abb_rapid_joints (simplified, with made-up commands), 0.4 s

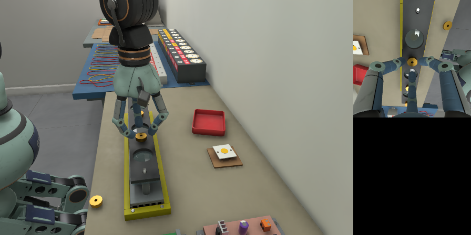R joints 48 16 112 11 45 167, 281 -325 120, 0 -1 -100, -74 67 0, 33, tips 0 -25 147, 21 12 146, -21 12 146. Torso joints 197. Base. Camera 142 -744 414, 41 75 -52, 88 -47 1
MoveAbsJ [47.8,16.3,111.8,10.6,45.0,167.5], v10, fine, tool0;
g_MoveTo 33.3;
Set_thumb [0.0,-24.7,146.7];
Set_index [21.4,12.4,146.3];
Set_middle [-21.2,12.2,146.3];
Set_torso [197.4];
Set_base [0.0,0.0,0.0];

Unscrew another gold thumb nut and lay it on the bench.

MoveAbsJ [47.7,17.4,112.4,10.9,43.3,166.6], v30, fine, tool0;
g_MoveTo 33.8;
Set_thumb [0.0,-24.9,146.7];
Set_index [21.7,12.6,146.4];
Set_middle [-21.6,12.5,146.4];
Set_base [-0.1,0.1,0.0];
